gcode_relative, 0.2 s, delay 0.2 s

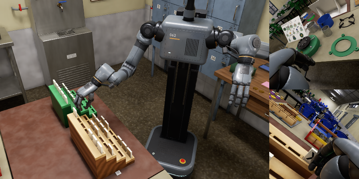R 591 -424 182, 21 -14 -97, 77 -59 26, 17, tips 16 30 123, 25 63 125, 6 64 125, -13 40 66. L 519 277 380, 0 0 -100, -100 0 0, 96, tips 17 13 122, 29 -106 123, 6 -107 125, -18 -107 121. Camera 1431 130 954, -79 -26 -56, -32 95 1

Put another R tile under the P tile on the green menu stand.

T1 G91 G1 X22.0 Y28.8 Z-0.1 A-0.4 B0.0 C0.0 S17.3
